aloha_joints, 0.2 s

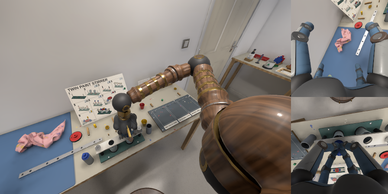R joints 44 91 -102 137 77 -82 58, 471 -113 130, 8 -1 -100, 80 60 6, 7, tips 0 -13 177, 11 0 177, 0 13 178, -17 0 180. L joints 104 55 -63 116 -79 79 -117, 555 537 310, 66 -53 -54, -56 -82 12, 195, tips 0 110 179, 110 0 179, 0 -110 179, -110 0 179. Torso joints 324. Base. Camera 107 -38 754, 64 -35 -68, -48 -88 0
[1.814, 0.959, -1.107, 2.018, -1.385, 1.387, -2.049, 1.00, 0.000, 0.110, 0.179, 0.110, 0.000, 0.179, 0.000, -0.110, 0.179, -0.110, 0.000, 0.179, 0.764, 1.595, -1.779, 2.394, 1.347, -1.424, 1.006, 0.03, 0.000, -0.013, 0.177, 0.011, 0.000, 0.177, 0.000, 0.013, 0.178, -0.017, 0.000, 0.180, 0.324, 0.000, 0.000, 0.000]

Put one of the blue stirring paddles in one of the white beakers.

[1.813, 0.960, -1.107, 2.018, -1.385, 1.386, -2.048, 1.00, 0.000, 0.110, 0.179, 0.110, 0.000, 0.179, 0.000, -0.110, 0.179, -0.110, 0.000, 0.179, 0.769, 1.589, -1.786, 2.393, 1.336, -1.417, 1.001, 0.00, 0.000, 0.001, 0.169, 0.005, 0.000, 0.174, -0.006, -0.007, 0.165, 0.004, 0.001, 0.168, 0.323, 0.000, 0.000, 0.000]
